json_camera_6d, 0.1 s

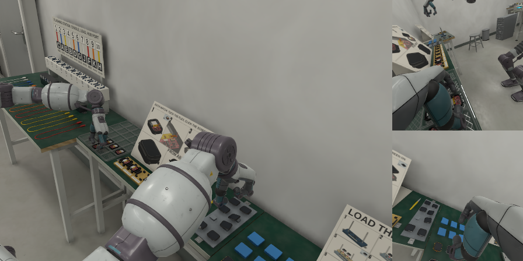R 106 205 864, -9 87 49, 83 -21 51, 22, tips 24 29 133, 25 87 135, 8 55 93. L -518 83 1537, -27 91 31, -69 -41 60, 22, tips 24 -29 133, 25 -88 135, 9 -54 93. Base. Camera 868, 8 -87 -49
{"right": {"position": [0.106, 0.205, 0.864], "rotation": [-0.546, -0.453, 0.705, 0.833, -0.207, 0.513], "gripper": 0.022, "thumb": [0.024, 0.029, 0.133], "index": [0.025, 0.087, 0.135], "middle": [0.008, 0.055, 0.093]}, "left": {"position": [-0.518, 0.083, 1.537], "rotation": [-0.672, 0.050, -0.739, -0.689, -0.407, 0.599], "gripper": 0.022, "thumb": [0.024, -0.029, 0.133], "index": [0.025, -0.088, 0.135], "middle": [0.009, -0.054, 0.093]}, "base": [0.000, 0.000, 0.000]}

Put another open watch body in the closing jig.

{"right": {"position": [0.106, 0.205, 0.864], "rotation": [-0.546, -0.453, 0.705, 0.833, -0.207, 0.512], "gripper": 0.022, "thumb": [0.024, 0.029, 0.133], "index": [0.025, 0.087, 0.135], "middle": [0.008, 0.054, 0.093]}, "left": {"position": [-0.518, 0.086, 1.539], "rotation": [-0.672, 0.052, -0.739, -0.690, -0.406, 0.599], "gripper": 0.022, "thumb": [0.024, -0.028, 0.133], "index": [0.025, -0.088, 0.135], "middle": [0.009, -0.054, 0.093]}, "base": [0.000, 0.000, 0.000]}
